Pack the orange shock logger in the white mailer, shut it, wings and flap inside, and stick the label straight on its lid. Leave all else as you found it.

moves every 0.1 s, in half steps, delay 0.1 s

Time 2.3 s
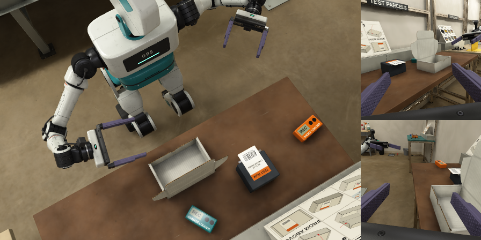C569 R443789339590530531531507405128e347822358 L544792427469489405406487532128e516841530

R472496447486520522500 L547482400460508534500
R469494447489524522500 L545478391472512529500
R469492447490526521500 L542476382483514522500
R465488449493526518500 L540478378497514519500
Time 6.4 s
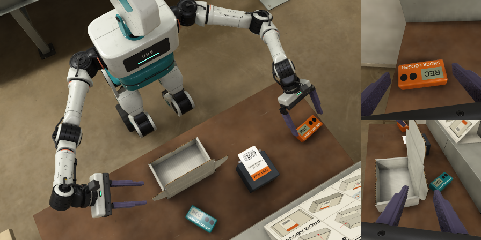C569 R451782289578562512515500401052e380782341 L607818361546571446424500435128e565796467

hold
R500500500 L503504497
L507516492
L508528488
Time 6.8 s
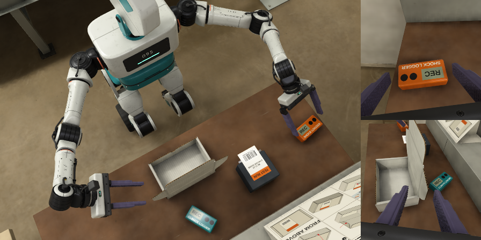C569 R451782289578562512516500401052e380782341 L607819361546571446424500435128e565796467

L509534487
L511532488
L512530489
L508522491
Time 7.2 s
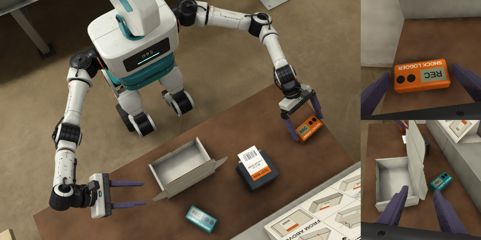C569 R451782289578562512516500401052e380782341 L609826358546571446424500435128e564799465

L504512495
hold
hold
L500498500498500499460
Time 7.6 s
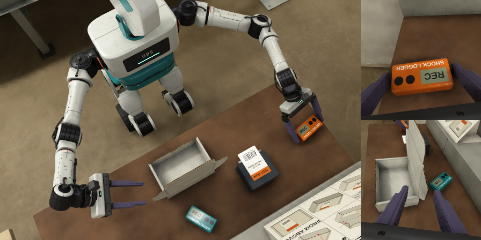C569 R451782289578562512516500401052e380782341 L610828357546571446424500435128e564799464

L500500500500500500460
L500500500500500500460
hold
L500500500500500500460
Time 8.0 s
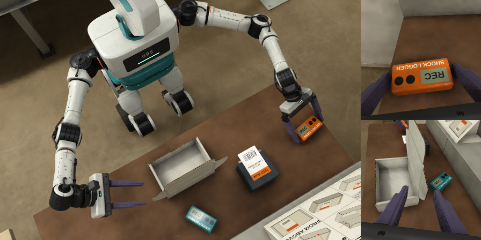C569 R451782289578562512516500401052e380782341 L610828357546571446424500435111e564799465

L500500500500500500490
L500500500500500500490
L500500500500500500490
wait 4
L500474500
L497448500
L480426496500504500500
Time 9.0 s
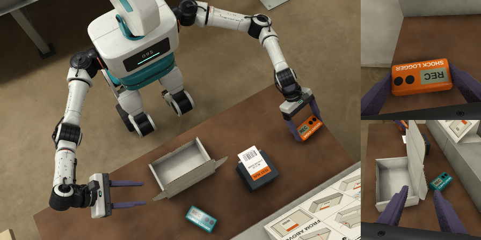C569 R451782289578562512516500401052e380782341 L610825357546571446424500435110e564798464

L458424493500506500500
L431442488498506499500
L408468484500508500500
L397484482500510500500
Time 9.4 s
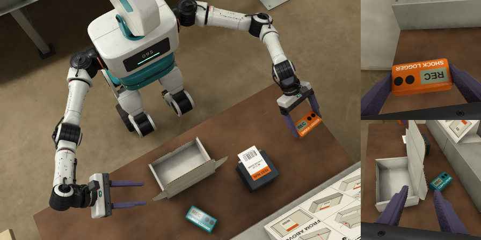C569 R451782289578562512516500401052e380782341 L599812355544571444421500439110e564794461

L395486483499512502500
L395488483499512502500e496494483
L397488482502510501500e494488476
L397486482502510501500
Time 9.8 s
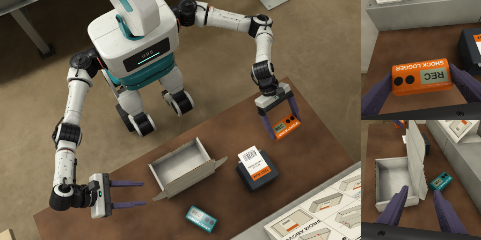C569 R451782289578562512516500401052e380782341 L576809351539570441416500445110e563792457

L397486482500510500500
L397486482500512500500
L397486482500512500500
L399488476500510500500
